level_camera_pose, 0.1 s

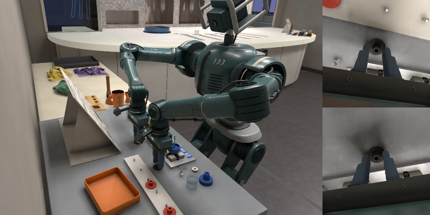R -85 526 858, 0 100 0, -49 0 87, 26. L 4 524 691, 0 100 0, -48 0 88, 26. Base. Camera 548, 1 41 91, 100 -3 0
R479631464500600500451500587026 L501631423500600500452500588026 B500500500

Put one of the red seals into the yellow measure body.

R479627465 L501629422500600500454500589026
